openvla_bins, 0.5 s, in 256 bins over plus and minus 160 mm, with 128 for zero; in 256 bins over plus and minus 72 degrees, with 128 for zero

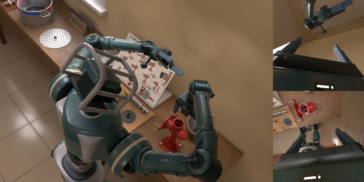R 212 123 1162, -10 64 77, 66 62 -43, 110. L 171 -107 1196, 53 50 -68, 53 43 73, 110. Base. Camera 2154, 10 -64 -76

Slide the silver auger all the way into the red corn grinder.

128 128 128 128 128 128 255 151 81 199 16 63 175 255 128 128 128
